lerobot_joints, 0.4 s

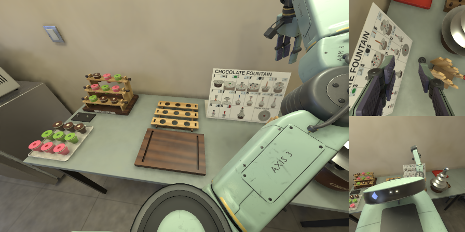R joints 55 119 -73 51 -106 111 -115, 768 -366 395, 12 -47 -88, -97 -26 0, 38. Torso joints 619. Base. Camera 237 10 551, 70 9 -71, 12 -99 0
{"j1.pos": 55.4, "j2.pos": 119.0, "j3.pos": -73.1, "j4.pos": 50.6, "j5.pos": -106.1, "j6.pos": 111.2, "j7.pos": -115.0, "grip.pos": 32, "t1.pos": 619.1, "forward.pos": 0.0, "left.pos": 0.0, "turn_left.pos": 0.0}

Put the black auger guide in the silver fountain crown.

{"j1.pos": 56.3, "j2.pos": 117.5, "j3.pos": -73.7, "j4.pos": 52.8, "j5.pos": -106.4, "j6.pos": 111.3, "j7.pos": -111.0, "grip.pos": 32, "t1.pos": 619.0, "forward.pos": 0.1, "left.pos": 0.1, "turn_left.pos": 0.0}
